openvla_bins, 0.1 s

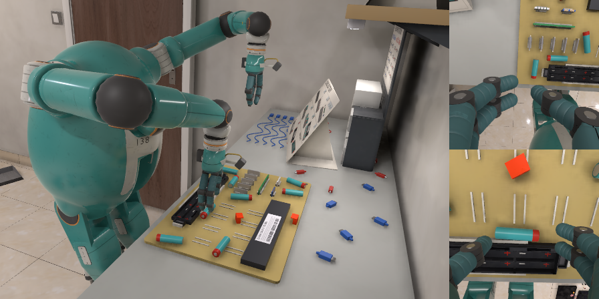R -35 130 941, -7 93 37, -26 34 -90, 71, tips 0 -45 146, 12 43 147, -12 43 147. L 88 -161 1140, -6 93 37, -34 33 -88, 14, tips 0 16 145, 12 -15 146, -12 -15 146. Base. Camera 550, 6 -92 -38

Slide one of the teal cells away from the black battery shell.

128 130 132 128 128 128 148 128 128 128 128 128 128 128 128 128 128 128 128 128 128 128 27 128 128 128 128 128 128 128 128 128 128 128 128
